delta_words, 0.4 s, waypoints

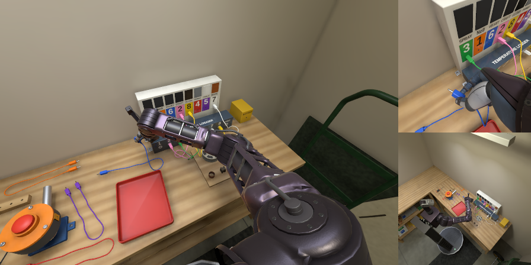R -232 495 446, -69 72 -7, 39 44 81, 3, tips 14 28 104, 13 48 105, 5 38 53, -8 36 47, -18 35 43. Base. Head -37 46. Camera 638, 1 71 70, 100 -1 0

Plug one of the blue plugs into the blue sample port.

R right 68 up 9 away 48 tipnear 9 cw 20 tipleft 7 close 3t501509497i502492497m500500500r499499500l500500500 B500500500
